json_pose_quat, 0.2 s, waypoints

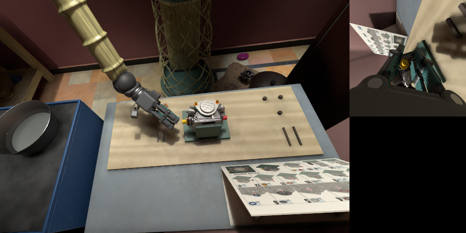R 860 -132 111, 61 68 -41, -57 2 -82, 27. Camera 1148 -88 670, -48 -5 -87, 9 99 -10
{"arm": {"position": [0.860, -0.132, 0.111], "rotation": [0.540, -0.695, 0.469, -0.072], "gripper": 0.027}}

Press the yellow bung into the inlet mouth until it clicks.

{"arm": {"position": [0.859, -0.132, 0.111]}}
